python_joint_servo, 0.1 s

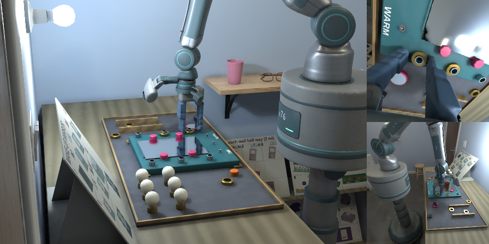R joints 23 49 118 10 11 54, 462 -178 51, 4 2 -100, 100 3 4, 44. Torso joints 356. Base. Camera 948 1399 663, -28 -90 -34, -96 29 1
arm.servo_j([0.410, 0.858, 2.058, 0.182, 0.193, 0.951])
arm.gripper.move(0.044)
torso.move(0.356)
base.move(0.000, 0.000, 0.000)

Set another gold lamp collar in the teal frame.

arm.servo_j([0.423, 0.823, 2.047, 0.117, 0.230, 1.006])
